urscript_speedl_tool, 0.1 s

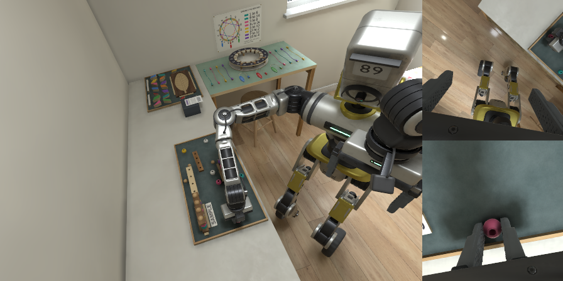R -17 865 361, 0 100 0, 96 0 27, 24. L 248 425 228, 0 100 0, -67 0 74, 110. Base. Camera 891, -11 72 69, 99 15 0

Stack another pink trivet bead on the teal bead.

speedl(in_tool([0.000, -0.001, -0.039, 0.00, 0.00, 0.00]), a=5) # right
rq_move(216) # right
speedl(in_tool([0.000, 0.000, 0.000, 0.00, 0.00, 0.00]), a=5) # left
rq_move(0) # left
set_base([0.000, 0.000, 0.00])
